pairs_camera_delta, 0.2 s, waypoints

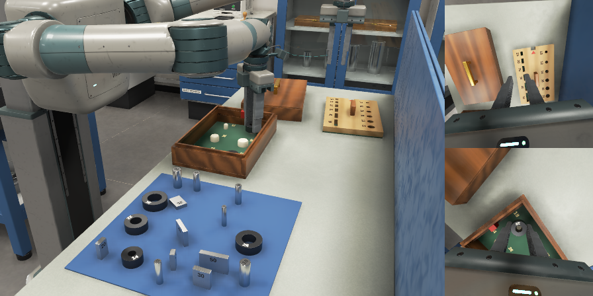R 86 -66 1126, 0 89 46, 41 42 -81, 39. L 363 -279 1254, 0 89 45, 97 12 -23, 32. Base. Camera 484, 0 -89 -45

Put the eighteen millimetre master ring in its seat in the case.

R: position x=+0 y=+7 z=+3 grip=-10 | L: position x=+0 y=+0 z=+0 | base forward=+0 left=+0 turn_left=+0.0
